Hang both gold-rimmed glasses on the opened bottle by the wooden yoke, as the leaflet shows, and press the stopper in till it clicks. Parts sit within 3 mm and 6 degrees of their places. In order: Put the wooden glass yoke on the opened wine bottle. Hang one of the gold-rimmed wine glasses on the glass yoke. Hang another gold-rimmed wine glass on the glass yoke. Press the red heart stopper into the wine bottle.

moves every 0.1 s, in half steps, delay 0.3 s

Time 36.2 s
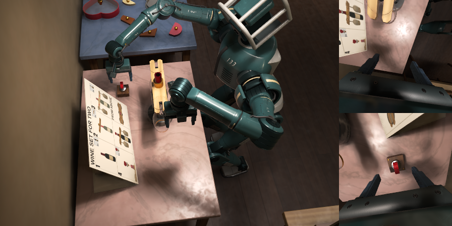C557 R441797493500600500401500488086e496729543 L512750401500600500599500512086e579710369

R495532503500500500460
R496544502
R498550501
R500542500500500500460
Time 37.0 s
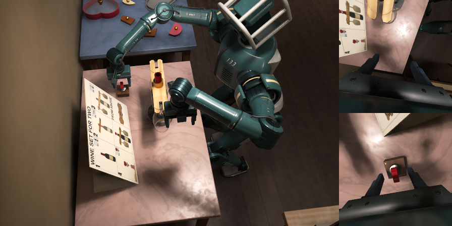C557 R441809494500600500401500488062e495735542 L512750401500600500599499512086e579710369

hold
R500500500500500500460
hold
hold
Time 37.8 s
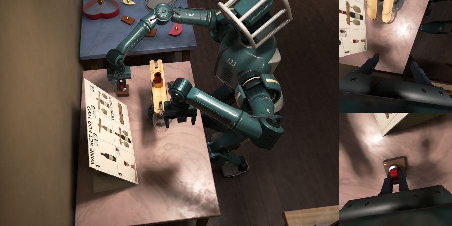C557 R441810494500600500401500488014e494737543 L512750401500600500599499512086e579710369

R500480500
R499460498
R503436496
R511420494
R521410489
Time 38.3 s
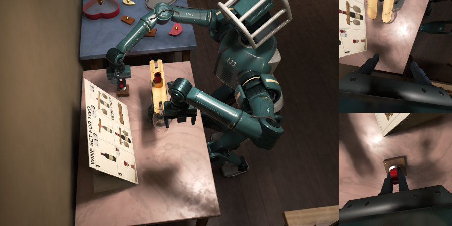C557 R441807494500600500401500488014e494736543 L512750401501600500599499512086e579710369

R529406482
R535408477
R540410474
R544414472e525450491
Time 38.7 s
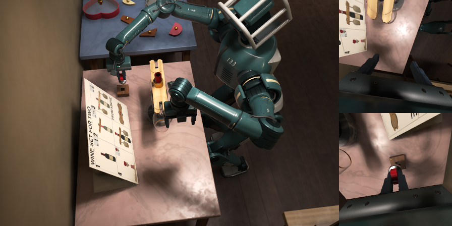C557 R444789492500600500401500488014e497727544 L512750401500600500599499512086e579710369

R549416469e527450488
R553418467
R553418467
R553420467
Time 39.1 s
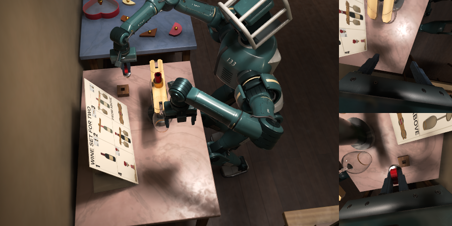C557 R453769486500600500401500488014e501717543 L512750401501600500599499512086e579710369

R553420467
R552418466
R554420465
R555424464
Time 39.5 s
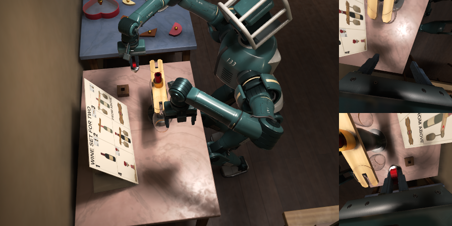C557 R465751478500600500401500488014e507707540 L512750401501600500599499512086e579710369

R558430460e537468462
R561448456e535474463
R560468455e528484467
R546486462e519492476
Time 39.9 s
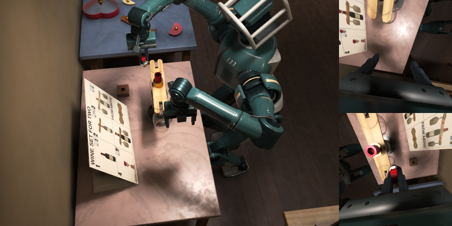C557 R478734470500600500401500488014e513700533 L512750401501600500599499512086e579710369

R528496476e510494485
R514500488
hold
hold
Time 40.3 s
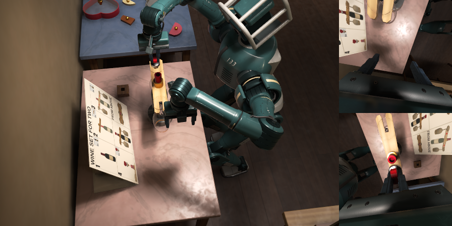C557 R489727462500600500401500488014e520696526 L512750401500600500599499512086e579710369

hold
R499502498
R500504496
R500504491
R502504490
R502506492
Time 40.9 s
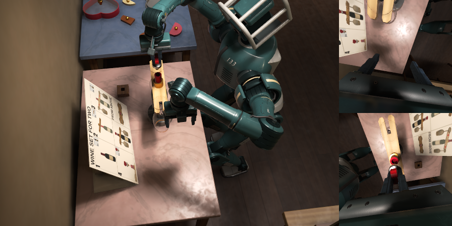C557 R490727461500600500401500488014e520696525 L512750401500600500599499512086e579710369

R501506493
R501508493
R501508493
R501508493
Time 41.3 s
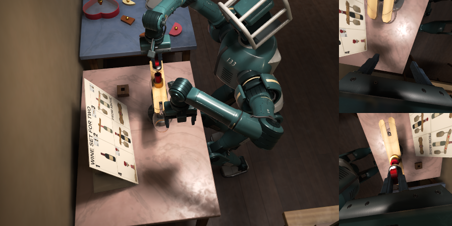C557 R490729459500600500401500488014e520696523 L512750401500600500599499512086e579710369

R502508495
R501510497
R500510500
R500510500
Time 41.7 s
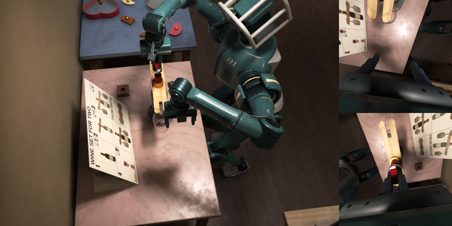C557 R490730457500600500401500488014e520697522 L512750401500600500599499512086e579710369

R500510500
R500510500
R500510500
R500510500
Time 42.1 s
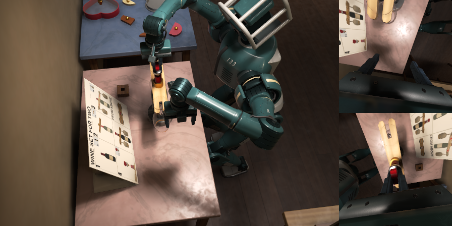C557 R491733457500600500401500488014e519698523 L512750401500600500599499512086e579710369

R500510500
R500510500
R500510500
R499510498
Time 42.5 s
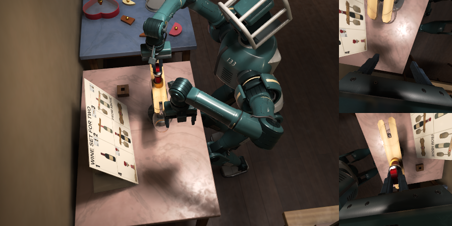C557 R491735457500600500401500488014e518698524 L512750401500600500599499512086e579710369

R499510498
R500510500
R500514500
R499518498
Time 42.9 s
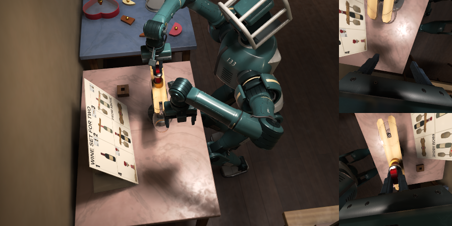C557 R491737457500600500401500488014e518698524 L512750401500600500599500512086e579710369

R499522498
R499528498
R499530498
R497502499500500500500
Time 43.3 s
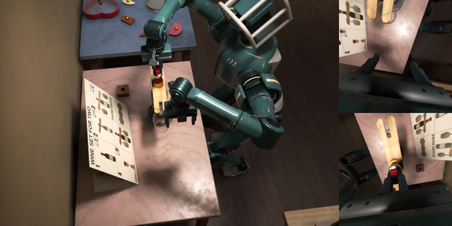C557 R491737457500600499401500488014e518698525 L513750401500600500599500512086e579710369

R497500499502500499500
hold
hold
hold
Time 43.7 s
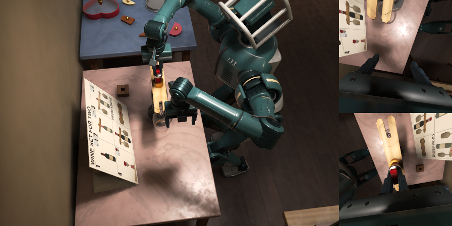C557 R491738457500600500401500488014e518698525 L513750401500600500599500512086e579710369

hold
R499498498
hold
R500496500
hold
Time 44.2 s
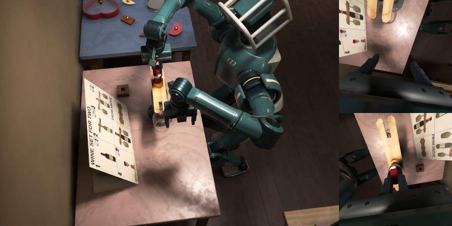C557 R491738457500600500401500488014e517698525 L512750401500600500599500512086e579710369

hold
R500500500
hold
hold
hold
R500500500500500500526
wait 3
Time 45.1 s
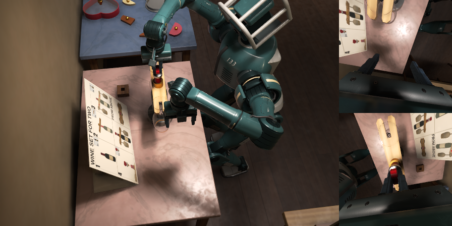C557 R491738457500600500401500488014e517698525 L512750401500600500599500512086e579710369

hold
hold
R500494500
R500476500
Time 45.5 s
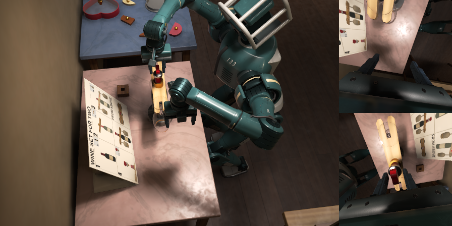C557 R490737457500600500401500488040e517698525 L512750401500600500599499512086e579710369

R499458503
R498448513
R494450528
R489466551
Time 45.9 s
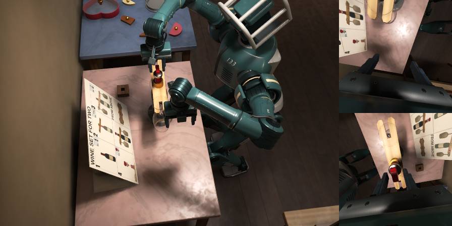C557 R490734457500600500401500488040e518698524 L512750401500600500599499512086e579710369

R482482573
R481490587502500499500
R482490589e498490578
R483490584e502492572
